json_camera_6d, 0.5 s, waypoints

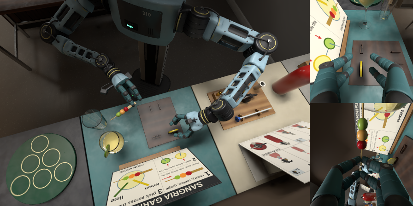R -77 -9 596, 63 74 -21, -5 32 95, 0, tips 19 -6 130, 19 6 130, -19 2 128, -19 -8 129. L 101 121 687, -71 42 57, -31 -91 29, 37, tips 19 27 131, 19 -27 131, -19 -27 131, -19 27 131. Camera 795, 5 -32 -95
{"right": {"position": [-0.077, -0.009, 0.596], "rotation": [-0.771, 0.589, -0.240, -0.052, 0.318, 0.947], "gripper": 0.000, "thumb": [0.019, -0.006, 0.130], "index": [0.019, 0.006, 0.130], "middle": [-0.019, 0.002, 0.128], "ring": [-0.019, -0.008, 0.129]}, "left": {"position": [0.101, 0.121, 0.687], "rotation": [-0.637, -0.035, -0.770, -0.307, -0.905, 0.294], "gripper": 0.037, "thumb": [0.019, 0.027, 0.131], "index": [0.019, -0.027, 0.131], "middle": [-0.019, -0.027, 0.131], "ring": [-0.019, 0.027, 0.131]}}

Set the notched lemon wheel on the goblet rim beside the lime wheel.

{"right": {"position": [-0.078, -0.009, 0.596], "rotation": [-0.769, 0.590, -0.247, -0.059, 0.320, 0.946], "gripper": 0.000, "thumb": [0.019, 0.020, 0.113], "index": [0.020, -0.031, 0.100], "middle": [-0.019, -0.030, 0.101], "ring": [-0.019, 0.026, 0.103]}, "left": {"position": [0.091, 0.131, 0.712], "rotation": [-0.637, -0.034, -0.770, -0.307, -0.905, 0.294], "gripper": 0.020, "thumb": [0.019, 0.017, 0.132], "index": [0.019, -0.017, 0.131], "middle": [-0.019, -0.019, 0.131], "ring": [-0.019, 0.019, 0.131]}}
